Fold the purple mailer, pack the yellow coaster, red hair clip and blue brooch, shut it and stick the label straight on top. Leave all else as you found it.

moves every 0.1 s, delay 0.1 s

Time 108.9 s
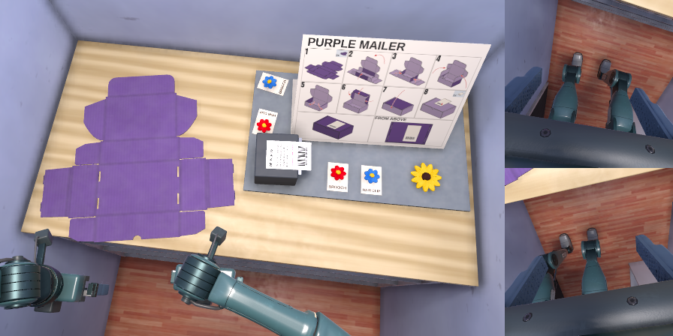C572 R475724258499600500600501491110e541676222 L407715254500600499600500491110e357605242

hold
B500499502
B501495506
B502490511
B503485517
B504480523
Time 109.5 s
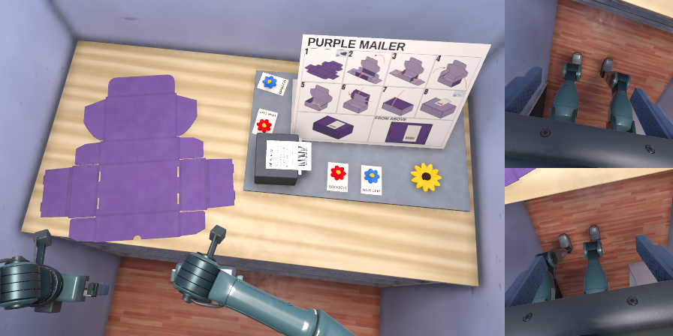C572 R475724259499600500600501493110e543676226 L408715254500600499600500494110e358605240

B505476528
B506472532
B507469536
B508466540
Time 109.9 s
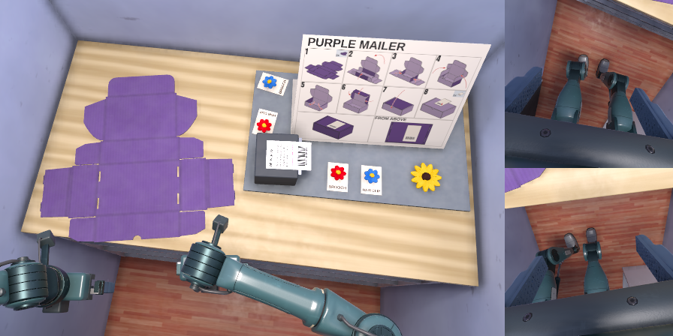C572 R478724265499600499600501502110e549676238 L411715254500600499600500502110e363605236

B509464543
B509463544
B509462545
B509461545
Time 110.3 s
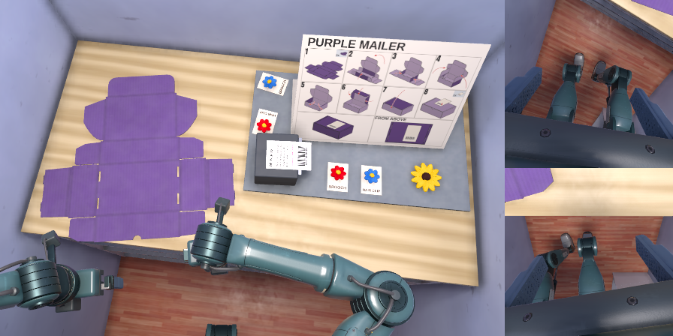C572 R481724273499600499599501514110e554676256 L416715255500600499599500514110e371605230

B509462544
B508463543
B508465542
B507467539
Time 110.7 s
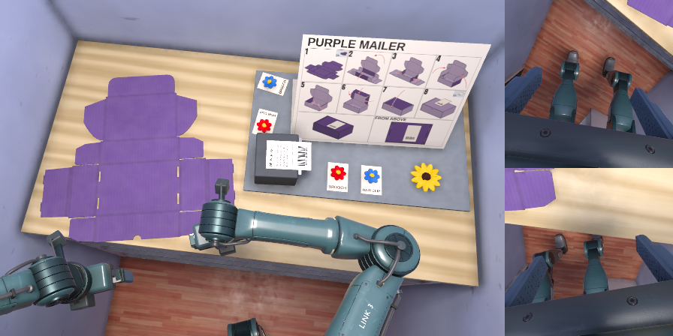C572 R483724283500600499596501527110e558676275 L421715256500600499596500527110e379605226

B507471535
B506474531
B505477526
B504482521
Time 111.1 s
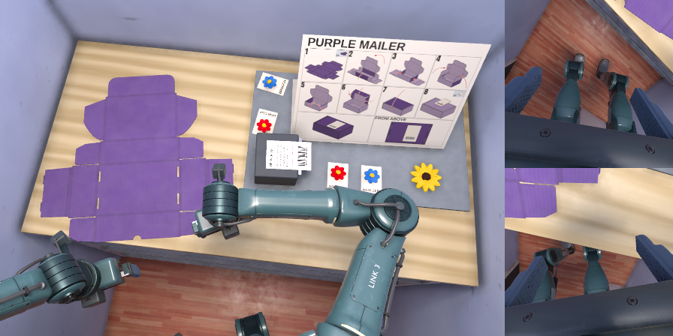C572 R483724289500600499594501535110e559676286 L424715257500600499593500536110e384605224

B503487516
B502492510
hold
hold
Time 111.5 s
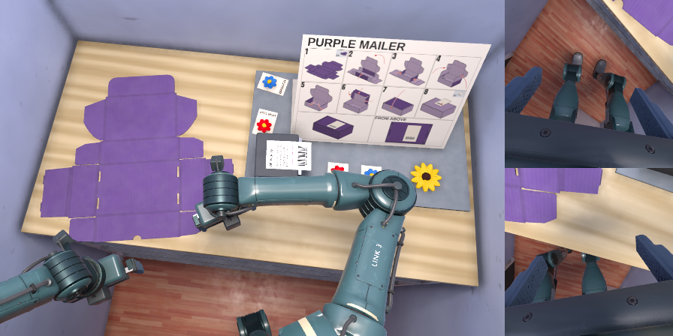C572 R483724293500600499592501540110e559676293 L426715258500600499592500540110e387605223

hold
hold
hold
hold
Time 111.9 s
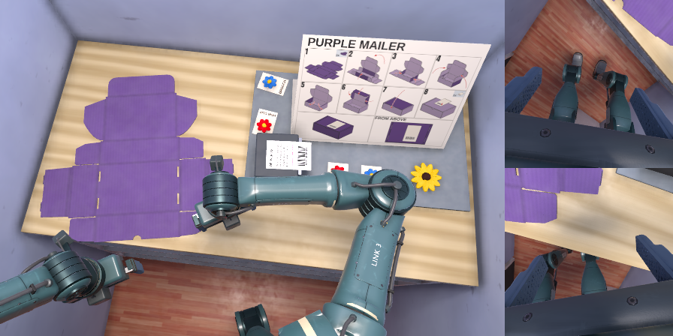C572 R483724293500600499592501540110e559676293 L426715258500600499592500540110e387605223

L501500500500501500500
L504501499500503499500
L509502499499505498500e494507504
L514503498499507497500e491512506
L519503498499510495500e488516507
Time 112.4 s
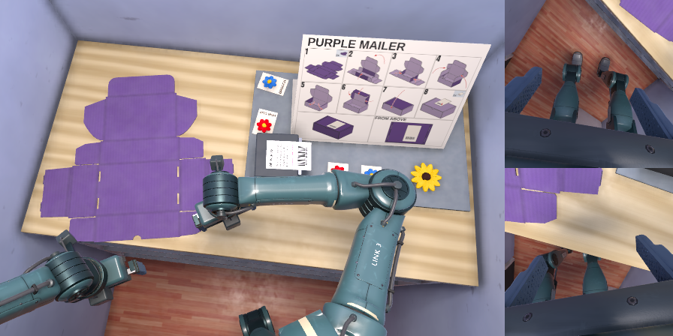C572 R483724293500600499592501540110e559676293 L428716257501600499593499537110e387606224

L522502498499513494500e486520508
L526501498500515493500e484524509
L528500499501516492500e483528510
L529498500503517491500e481532509
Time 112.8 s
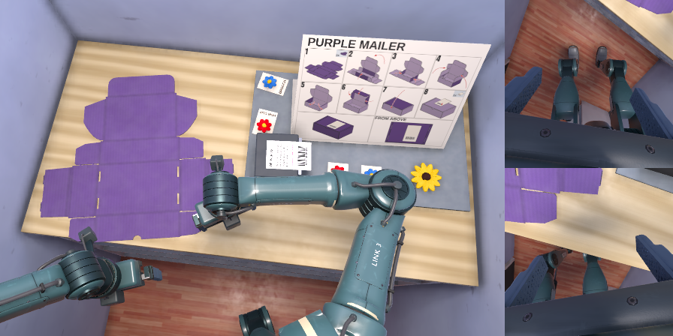C572 R483724293500600499592501540110e559676293 L438717256511599497598490517110e379617228

L528495503504516490500e480536507
L526492505505516489500e480539505
L524490509507515489500e479543503
L519487512509513489500e480546500
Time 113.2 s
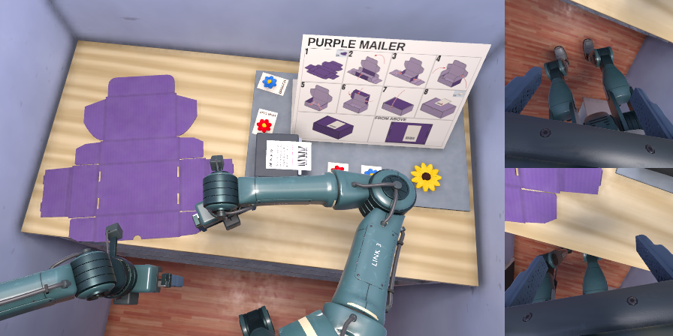C572 R483724293500600499592501540110e559676293 L449714257523597498597477495110e373629230

L513486516511511490500e480549496
L505484520512508491500e481549492
L497485523513505492500e482551488
L488486525513502493500e485549484
